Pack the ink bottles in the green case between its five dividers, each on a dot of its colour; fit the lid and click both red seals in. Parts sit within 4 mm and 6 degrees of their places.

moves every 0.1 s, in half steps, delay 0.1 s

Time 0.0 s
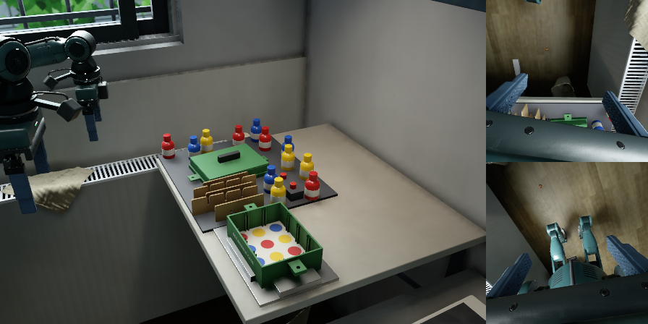C529 R417601406500600501520501402110e385572342 L407628515499600500481500598110e334589508

hold
R500498500 L500496500
R500490500e500490500 L500490500e500490500
R500478500e500476500 L500478500e500476500
R500468500e500464500 L500468500e499466501
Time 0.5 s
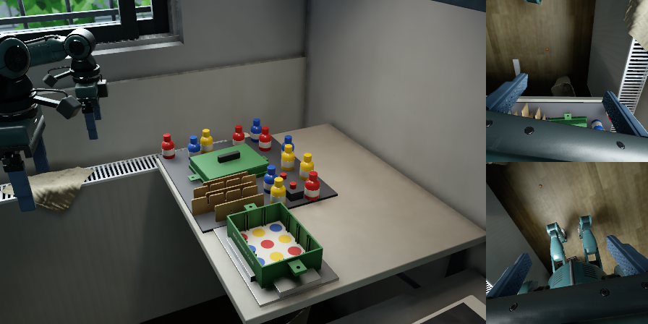C529 R417599406500600501520501402110e385570343 L407625515499600500481500598110e334586508

R500460500e500460500 L500460500e500460500
R500452500e500460503 L500452500e501456499
R500448500e502460504 L500450500e503456497
R500454500e500460503 L500454500e501458499
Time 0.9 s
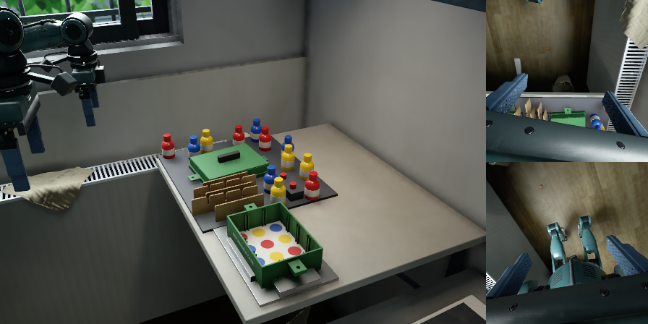C529 R417588406500600501520501402110e385561343 L407615515499600500481500598110e335577507

R500462500e500460500 L500460500e500460500
R500462500e500460500 L500460500e500460500
R500458500e500460500 L500460500e500460500
R500460500e500460500 L500460500e500460500
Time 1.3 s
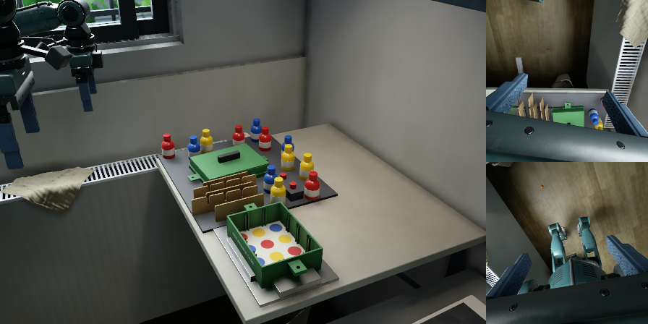C529 R417578406500600501520501402110e385552343 L407604515499600500481500598110e335568507

R500460500e500460500 L500460500e500460500
R500462500e500460500 L500462500e499460501
R500460500e500460500 L500460500e500460500
R500462500e501460499 L500462500e499462501
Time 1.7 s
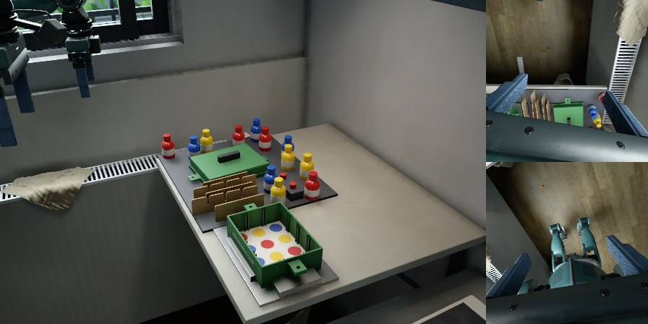C529 R417570406500600501520501402110e385543343 L407597515499600500481500598110e335559507

R500460500e500460500 L500460500e500460500
R500460500e500460500 L500460500e500460500
R500460500e500460500 L500462500e500460500
R500462500e500460500 L500462500e500460500
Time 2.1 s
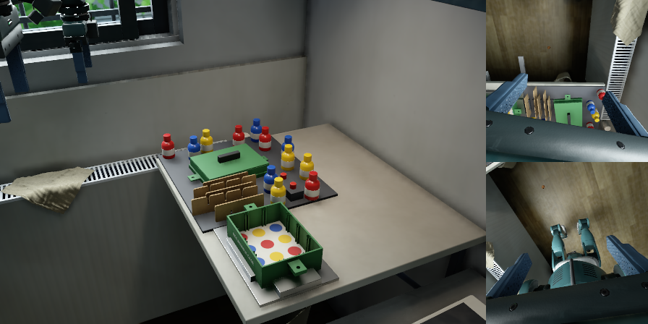C529 R417560406500600501520501402110e385534343 L407587515499600500481500598110e335550507

R500462500e500460500 L500460500e500460500
R500460500e500460500 L500460500e500460500
R500462500e500460497 L500462500e499462501
R500470500e500460494 L500470500e497462503
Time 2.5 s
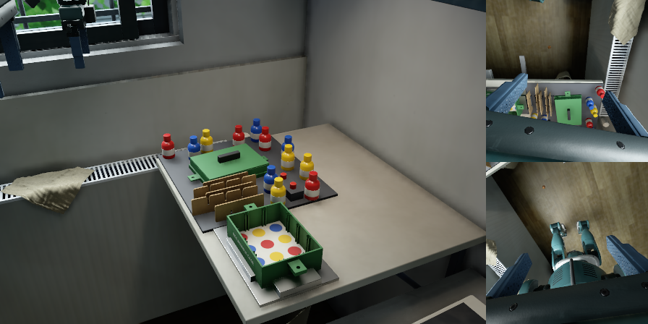C529 R417553406500600501520501402110e385525343 L407579515499600500481500598110e335542507

R500480500e500468494 L500480500e497472503
R500490500e500484497 Le499486501
hold
hold
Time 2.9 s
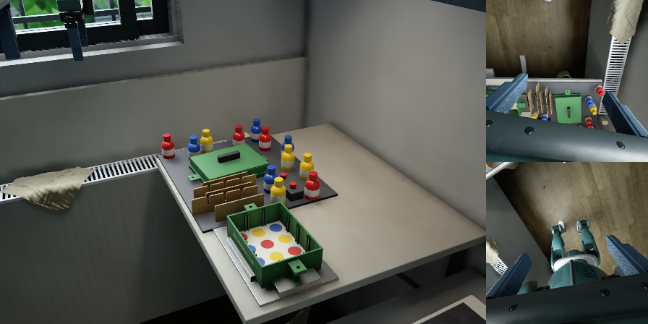C529 R417551406500600501520501402110e385521342 L407577515499600500481500598110e334538508

hold
hold
B502501499
B508504494
B519509486
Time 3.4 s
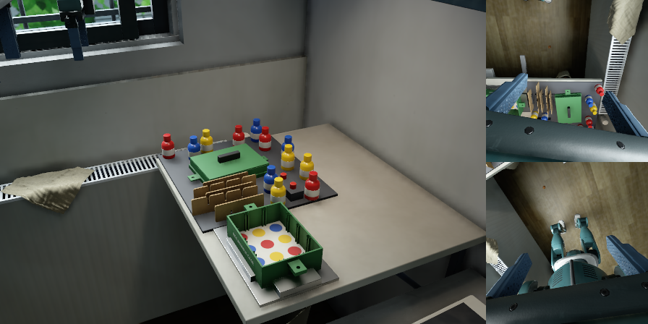C529 R419550406500600501519501402110e386521343 L410576516499600500482500598110e336538509

B530513478
B540518470
B548521464
B554523461
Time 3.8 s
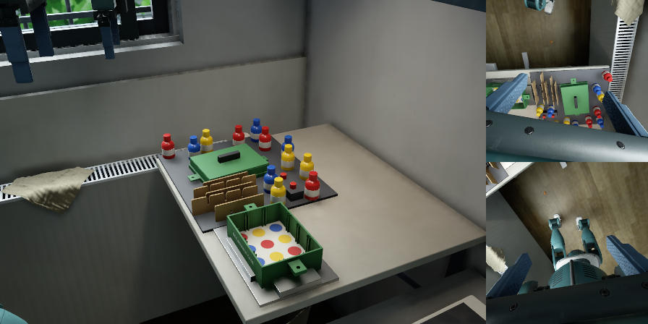C529 R437550409500600501509501400110e396521348 L438577519499600500492500600110e361538518

B558524458
B559525457
B558525457
B554524460
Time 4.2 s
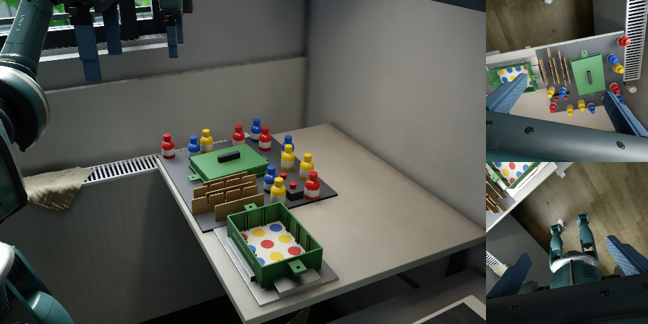C529 R459550410500600501498501400110e413521355 L473577519499600500503500600110e400538528

B548521464
B541518469
B532514476
B522510483
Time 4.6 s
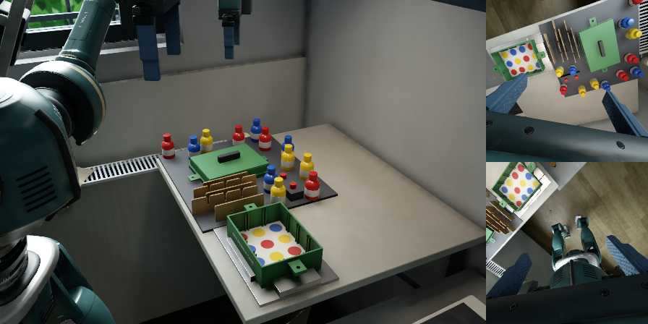C529 R477551409500600501488501401110e426521359 L502577516499600500513500599110e430538532

B511505492
hold
hold
hold
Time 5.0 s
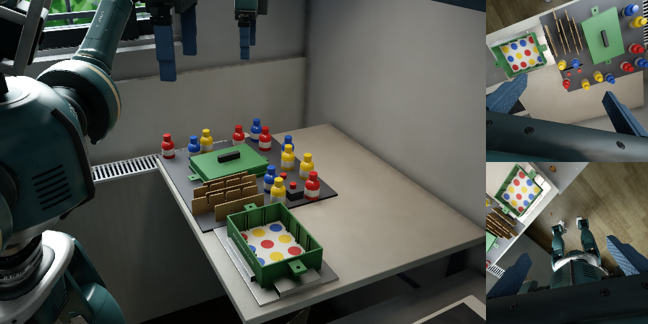C529 R479550409500600501486501401110e428521360 L505576516499600500514500599110e434538532

hold
hold
hold
hold
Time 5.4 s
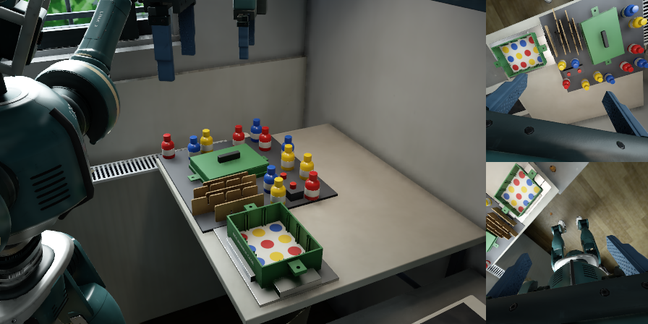C529 R479550409500600501487501401110e428521360 L505577516499600500514500599110e434538532

hold
L500500503
L498502509500498500500
L494502516500494500500
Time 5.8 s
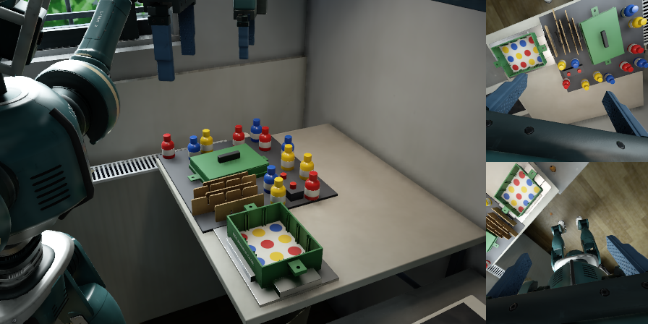C529 R479550409500600501486501401110e428521360 L505577517499600500513500599110e434538533

L490504523500492497500e483502509
L486506530500492497500e475504512
L480508536499490499500e472508515
L478512542499486499500e470512518
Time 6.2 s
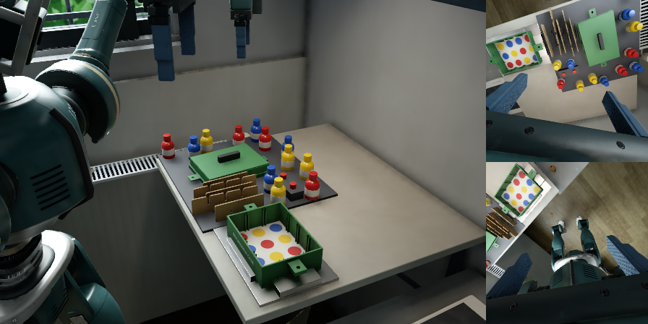C529 R479550409500600501486501401110e428521360 L502578523501600500507500600110e429539536

L475516548499486499500e467514521
L473520551497486497500e464518524
L470526551496484499500e461522524
L467534551494482500500e460528526
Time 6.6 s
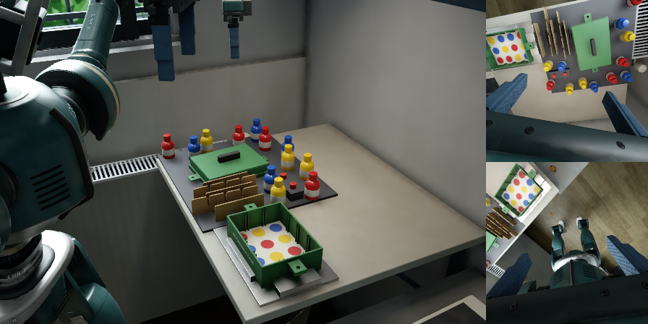C529 R479550409500600501486501401110e428521360 L496583534503600498495503600110e421544541

L465540550494484500500e460532529
L465548544492484500500e460538529
L466556537492486500500
L469562531490488502500
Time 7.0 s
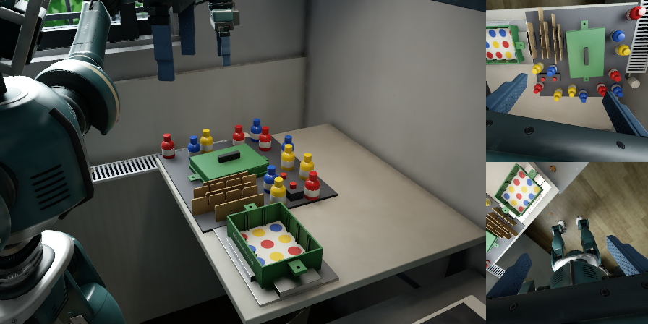C529 R479550409500600501486501401110e428521360 L488595544503600491482509598110e413552547

L471568523489490503500e473550527
L476574511487492502500e477558528
L482576499486494503500e483560525
L487576488487496505500e491560522
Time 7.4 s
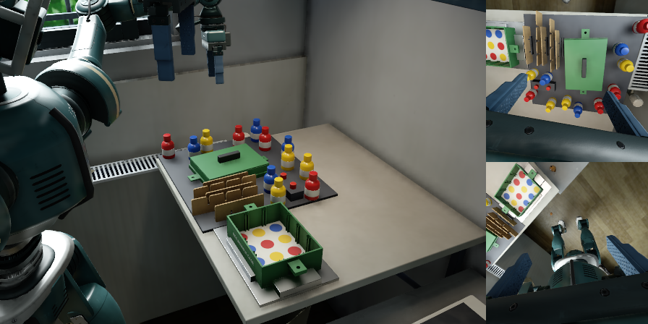C529 R479550409500600501486501401110e428521360 L483609546502598482477518596110e407564553

L493578478487498505500e498562520
L500576470489500503500e505562518
L505572462489502503500e513560515
L512568454490502505500e522554512
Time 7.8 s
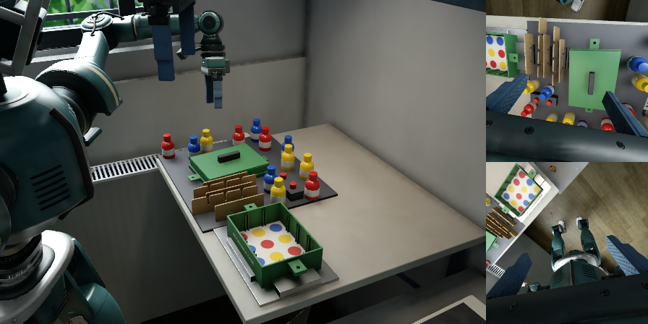C529 R479550409500600501486501401110e428521360 L483626540500596473476526593110e408578557

L515562451493502505500e530550509
L520558451496502504500e534546507
L526552454497498506500e541542505
L532548456500494506500e544534502
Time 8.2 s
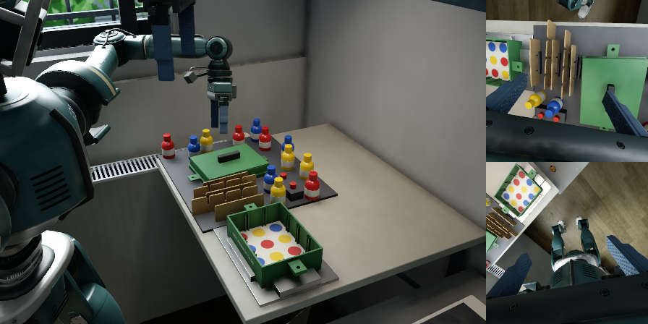C529 R479550409500600501487501401110e428521360 L487639529496595469475529593110e415588559

Re501502501 L534542460504492504500e547528499
L532536462507492504500e547518496
L531528466510492504500
L528526472511494502500
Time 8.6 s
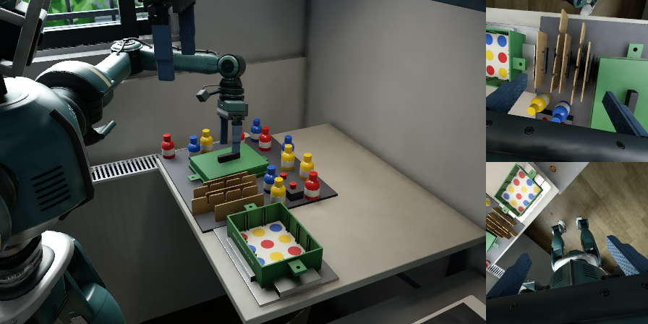C529 R479550409500600501486501401110e428522360 L495648520494597475468521592110e426592558

L530520476513494501500e542502492
L529514480514494499500e539500493
Re500498497 L525510485514494499500e535486491
L522506491513494498500e528482490
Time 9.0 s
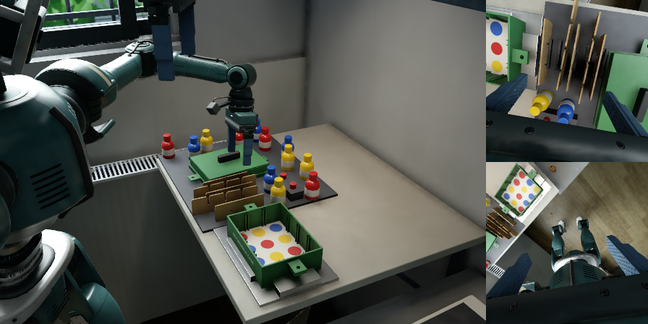C529 R479550409500600501486501401110e428521359 L500651516495598483465514593110e434592556

Re500502500 L525502493515494495500e531476490
L522500496515494495500e526478489
L516500501513496498500e522484491
L513500501510496498500e518486492
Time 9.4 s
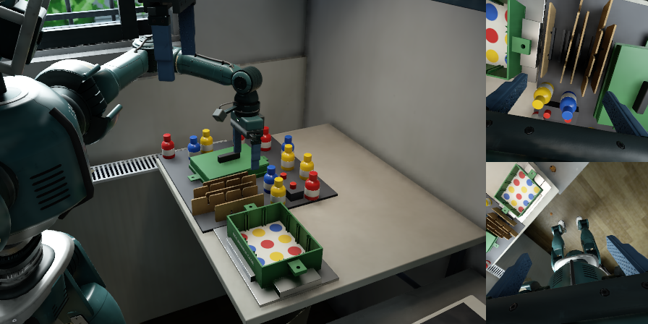C529 R479550409500600501486501401110e428521359 L505651515498600495461504592110e440588554

L511498502508496497500e510488495
L509498502508498497500e510490495
L506498503e506492497
L504498501503498500500
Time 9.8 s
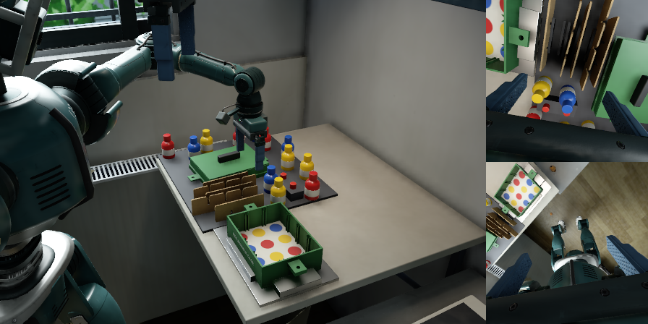C529 R479550409500600501486501401110e428521360 L507650516500600499460500592110e442585553

hold
hold
L486506503500500500460
L471512508500500500460
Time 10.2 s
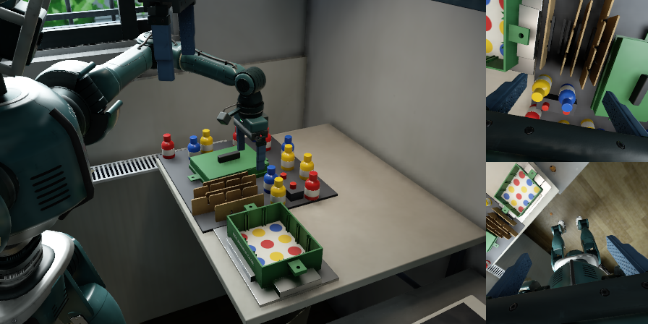C529 R479550409500600501486501401110e428521360 L505651516499600500459500591102e442586553

L452522513500500500460
L441532517500502500460
L440540515500502500460
L447546514500500500460
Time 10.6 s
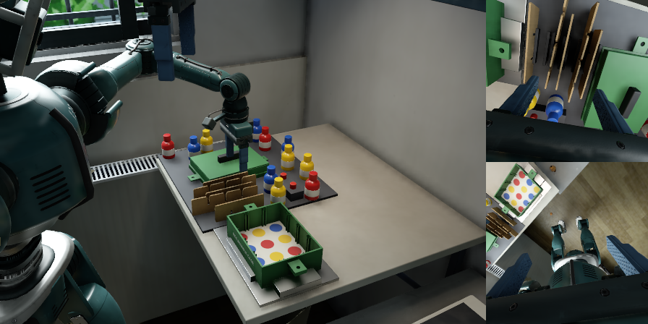C529 R479550409500600501487501401110e428521360 L494657519500600500460500592070e430593557

L466542510500500500460
L485532505500500500460
L496516502500500500460
L499506501500500500466
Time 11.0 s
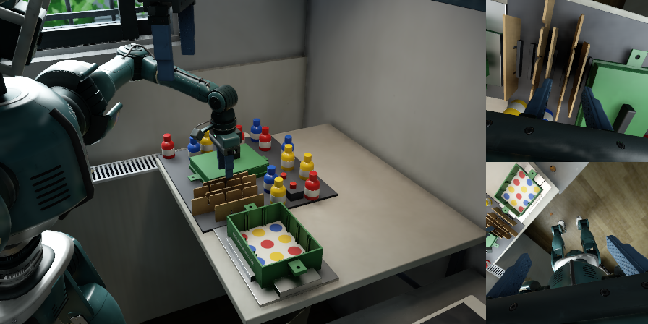C529 R479550409500600501486501401110e428521360 L490664521500600500460500592034e426595558

hold
hold
hold
L499516499
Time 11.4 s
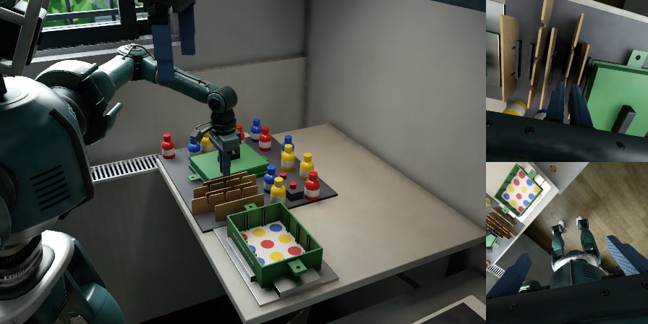C529 R479550409500600501486501401110e428521360 L489664521500600500460500592009e425595558

L499532499501500501500
L499538499
L499538499
L500534500
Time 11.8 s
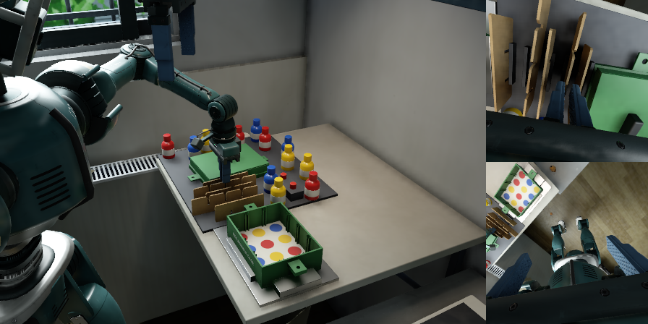C529 R479550409500600501486501401110e428521360 L489672521499600501460499592009e428594557

L500530500
L500518500
hold
hold
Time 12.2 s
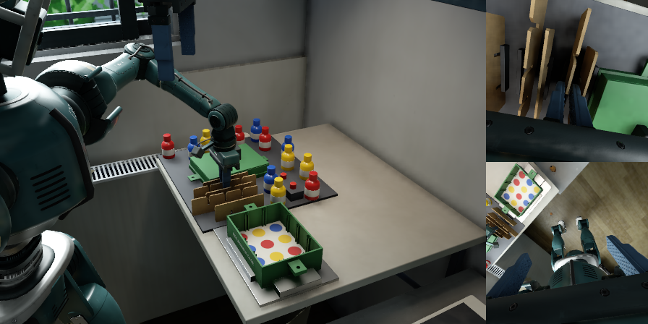C529 R479550409500600501486501401110e428521360 L489676521499600501460499592009e430594557

L500500500500500500491
hold
hold
hold
L499496501
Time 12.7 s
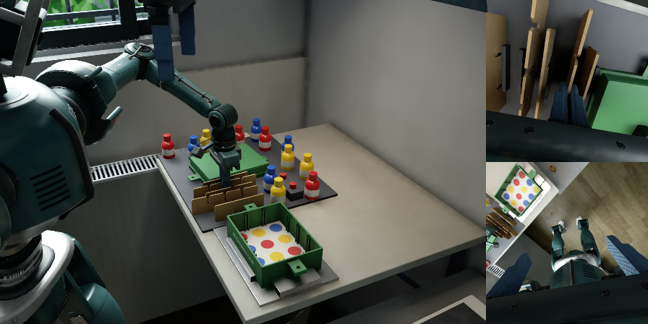C529 R479550409500600501486501401110e428521360 L489676520499600501460499592002e430594557

L499476501
L501452499500502500500
L506432484500510500500
L511422470500520500500
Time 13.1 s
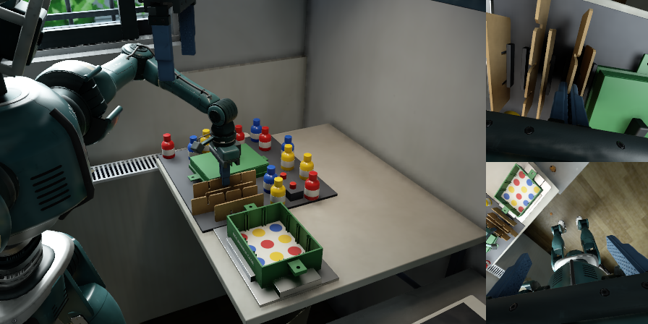C529 R479550409500600501487501401110e428521360 L490667519500600500463500593002e428594558

L517432458500530500500
L519452452499536501500
L520468448501538501500
L522478449500538500500
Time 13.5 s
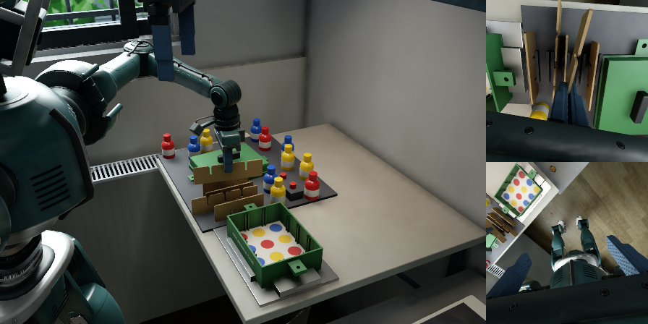C529 R479550409500600501486501401110e428521360 L493656511499600500484500599002e436590556

L519484450500538500500
L519488450500536500500
L520492448500536500500
L522496449499538501500
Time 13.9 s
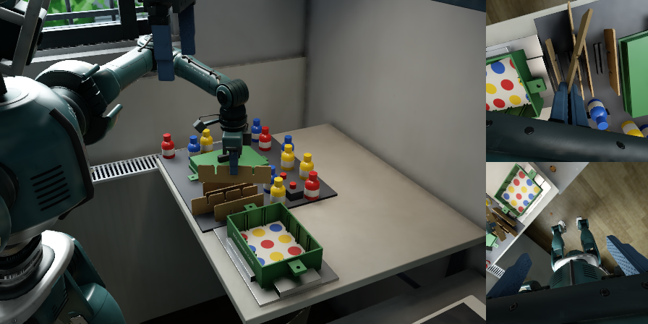C529 R479550409500600501486501401110e428521360 L497652499499600501512499599002e447586551

L520498451497538500500
L519498450499536499500
L519498450501536499500
L520500448500538500500
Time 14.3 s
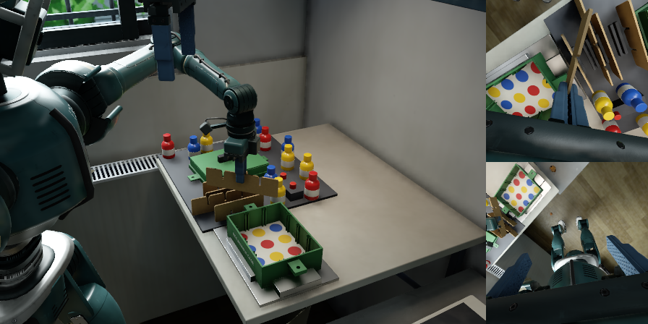C529 R479550409500600501486501401110e428521360 L502652488499600501540500592002e457583545

L520502448500538500500
L520502451499536499500
L520502451499536499500
L519502450500538500500
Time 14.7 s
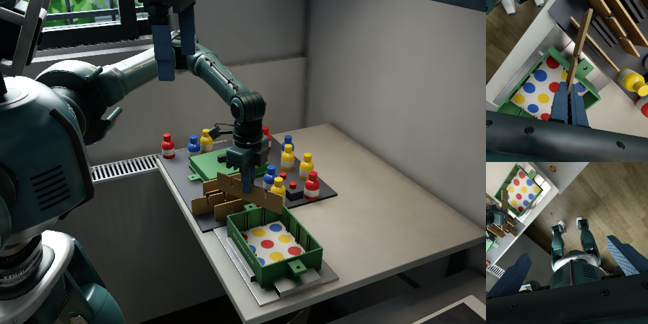C529 R479550409500600501486501401110e428521360 L507652476500600500567500574002e466581537

L520504448500538500500
L522506449500536500500
L519508450500536500500
L516512453500534500500
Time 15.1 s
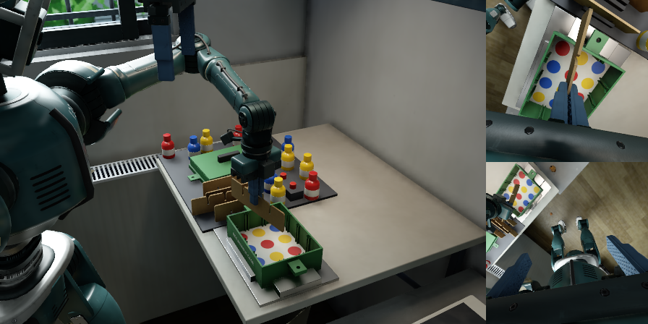C529 R479550409500600501486501401110e428521360 L511654464499600501585500552002e475581527

L514518464499526499500
L510522477499518499500
L505514491
L501504499500502500500
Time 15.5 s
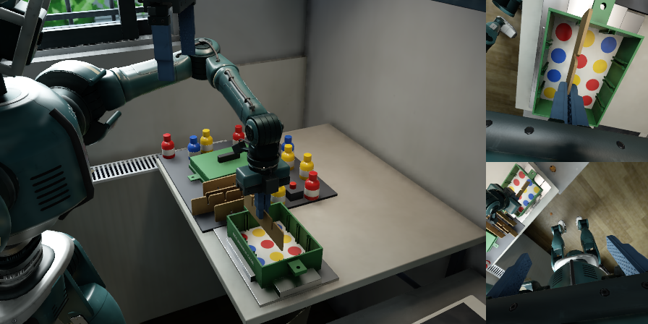C529 R479550409500600501486501401110e428521360 L513657459500600500592500540002e479583523

hold
hold
L500506500
L500514497
L500520497
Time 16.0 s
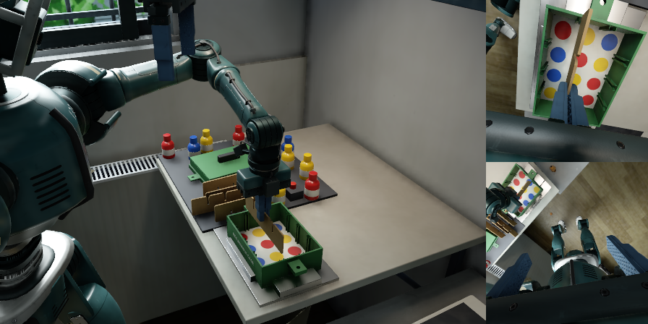C529 R479550409500600501486501401110e428521360 L513659459500600500592500539002e479584522

L500524500
L500532500
L500540500
L500546500
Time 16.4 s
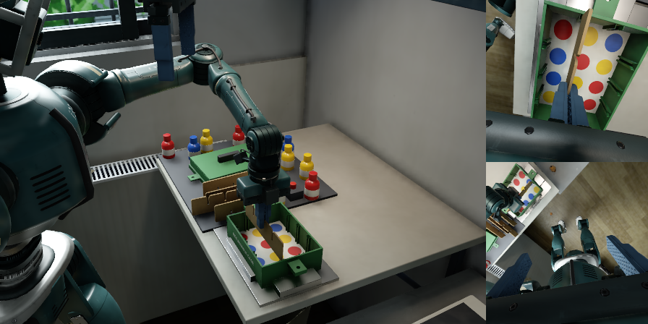C529 R479550409500600501486501401110e428521360 L513665458500600500592500539002e480587521

L500548500e508518488
L499542501e507514490
L500532500
L500518500
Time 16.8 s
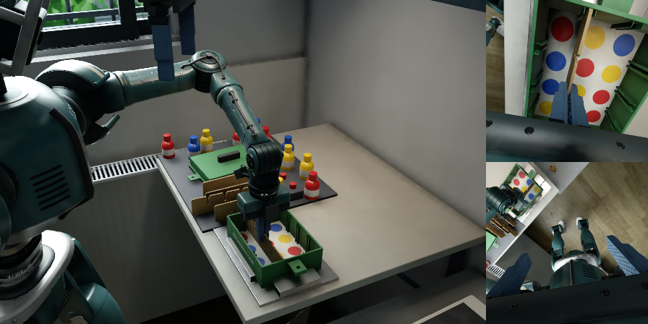C529 R479550409500600501486501401110e428521360 L513674459499600501592500539002e481591520

hold
hold
hold
L500500500
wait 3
L500500500500500500511
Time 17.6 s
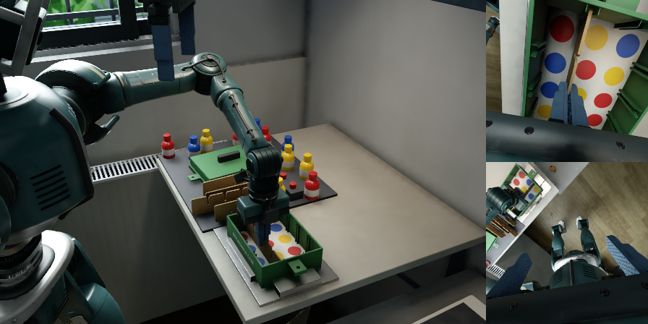C529 R479550409500600501486501401110e428521360 L513675458500600500592500539002e481591520

hold
hold
hold
L500492500
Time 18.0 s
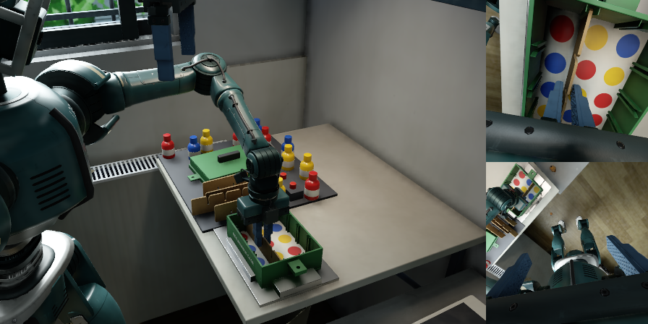C529 R479550409500600501486501401110e428521360 L513675458500600500592500539013e481591520

L500474500
L496456504500496500496
L491450516500484500500
L486454528500474500500
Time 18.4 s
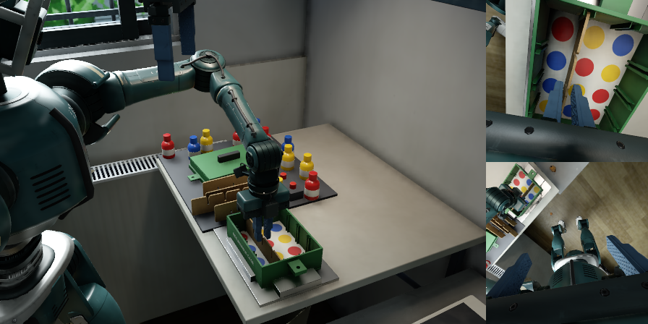C529 R479550409500600501486501401110e428521360 L512667460500600500590500544008e479588523

L483472536500468500500
L482488538500466500500
L481496539501466501500e474494531
L481498539500464500500e472496534
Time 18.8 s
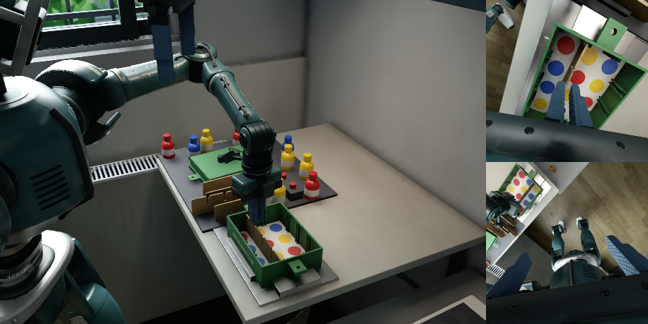C529 R479550409500600501486501401110e428521360 L509663467500600500578500563008e473586530

L481500539500464500500e472496531
L481502539500464500500e472498528
L481502539500464500500e467506533
L481500539500464500500
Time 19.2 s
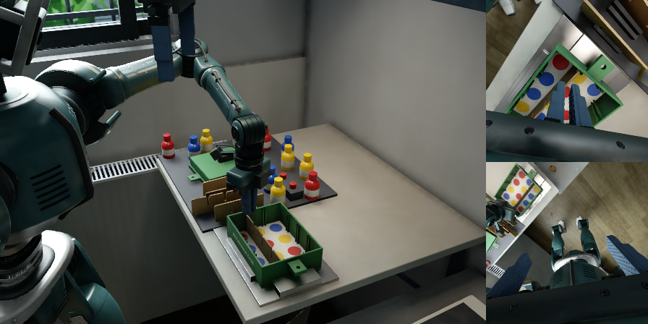C529 R479550409500600501486501401110e428521360 L505663476500600500558500582008e466586538

L481500539501464501500
L481500539500466503500
L481500539500466500500
L481500539500464500500
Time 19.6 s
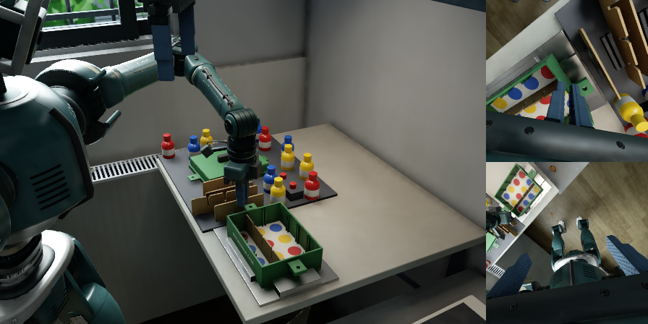C529 R479550409500600501486501401110e428521359 L500663484499600500534500594008e459587544

L481500539500464500500
L481502539500464500500
L481502539500464500500
L481502539500466500500
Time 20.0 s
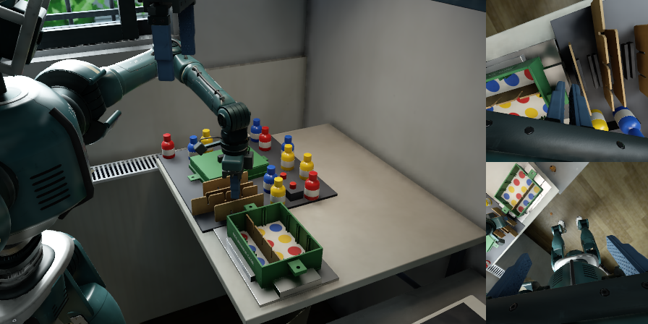C529 R479550409500600501486501401110e428521359 L496663493500600500507500600008e449589550

L481502539500464500500
L481504539501464501500
L482506538501466501500
L483508533500470500500
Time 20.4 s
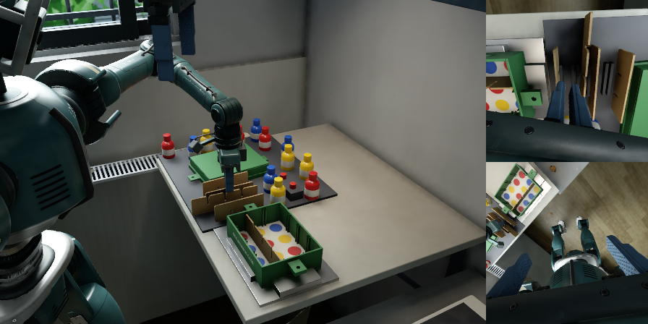C529 R479550409500600501486501401110e428521359 L492664501499600501480499598008e440591554

L487512526500476500500
L492510517500484500500
L496506507
hold
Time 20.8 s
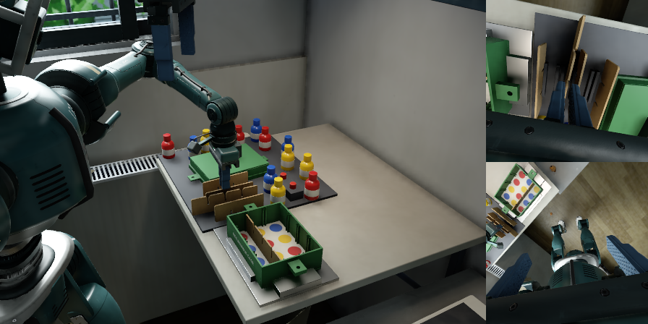C529 R479550409500600501486501401110e428521359 L489666507500600500464499593008e436592556

hold
L501514501
L501526501
L500532500
